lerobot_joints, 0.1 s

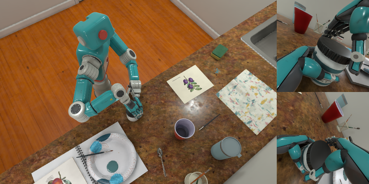R joints 129 90 -109 132 65 -87 68, 305 -282 74, -1 0 -100, 89 -45 0, 63, tips 10 -17 77, 14 79 77, 3 79 77, -8 79 75, -19 77 61. L joints 56 -17 -71 64 55 -15 70, 303 -287 34, -38 -90 -19, -92 39 0, 63, tips 11 7 81, 15 -70 82, 3 -67 84, -8 -68 81, -19 -69 67. Torso joints 325. Camera 391 -631 1028, -7 43 -90, 99 17 0
{"right_j1.pos": 129.0, "right_j2.pos": 90.0, "right_j3.pos": -108.9, "right_j4.pos": 132.4, "right_j5.pos": 65.3, "right_j6.pos": -87.3, "right_j7.pos": 67.7, "right_grip.pos": 100, "right_thumb_x.pos": 10.2, "right_thumb_y.pos": -16.8, "right_thumb_z.pos": 77.0, "right_index_x.pos": 13.8, "right_index_y.pos": 78.7, "right_index_z.pos": 77.0, "right_middle_x.pos": 2.7, "right_middle_y.pos": 78.7, "right_middle_z.pos": 77.4, "right_ring_x.pos": -7.8, "right_ring_y.pos": 79.0, "right_ring_z.pos": 74.7, "right_little_x.pos": -18.9, "right_little_y.pos": 76.8, "right_little_z.pos": 61.4, "left_j1.pos": 56.0, "left_j2.pos": -17.3, "left_j3.pos": -71.5, "left_j4.pos": 64.0, "left_j5.pos": 55.5, "left_j6.pos": -15.3, "left_j7.pos": 69.9, "left_grip.pos": 100, "left_thumb_x.pos": 10.6, "left_thumb_y.pos": 7.5, "left_thumb_z.pos": 81.2, "left_index_x.pos": 14.5, "left_index_y.pos": -69.8, "left_index_z.pos": 81.9, "left_middle_x.pos": 3.3, "left_middle_y.pos": -67.1, "left_middle_z.pos": 84.0, "left_ring_x.pos": -7.8, "left_ring_y.pos": -68.2, "left_ring_z.pos": 81.4, "left_little_x.pos": -18.8, "left_little_y.pos": -68.9, "left_little_z.pos": 66.5, "t1.pos": 325.4}

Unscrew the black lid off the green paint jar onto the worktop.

{"right_j1.pos": 126.6, "right_j2.pos": 82.7, "right_j3.pos": -108.5, "right_j4.pos": 131.6, "right_j5.pos": 63.3, "right_j6.pos": -98.0, "right_j7.pos": 89.3, "right_grip.pos": 100, "right_thumb_x.pos": 9.6, "right_thumb_y.pos": -17.1, "right_thumb_z.pos": 76.9, "right_index_x.pos": 13.8, "right_index_y.pos": 78.7, "right_index_z.pos": 77.0, "right_middle_x.pos": 2.7, "right_middle_y.pos": 79.2, "right_middle_z.pos": 77.5, "right_ring_x.pos": -7.2, "right_ring_y.pos": 79.2, "right_ring_z.pos": 75.1, "right_little_x.pos": -18.9, "right_little_y.pos": 77.1, "right_little_z.pos": 61.7, "left_j1.pos": 55.8, "left_j2.pos": -17.3, "left_j3.pos": -71.6, "left_j4.pos": 63.8, "left_j5.pos": 55.5, "left_j6.pos": -15.5, "left_j7.pos": 69.9, "left_grip.pos": 80, "left_thumb_x.pos": 10.1, "left_thumb_y.pos": -38.3, "left_thumb_z.pos": 77.3, "left_index_x.pos": 13.4, "left_index_y.pos": -45.4, "left_index_z.pos": 85.0, "left_middle_x.pos": 2.6, "left_middle_y.pos": -49.0, "left_middle_z.pos": 83.0, "left_ring_x.pos": -7.9, "left_ring_y.pos": -55.2, "left_ring_z.pos": 83.2, "left_little_x.pos": -18.9, "left_little_y.pos": -68.9, "left_little_z.pos": 66.5, "t1.pos": 325.3}
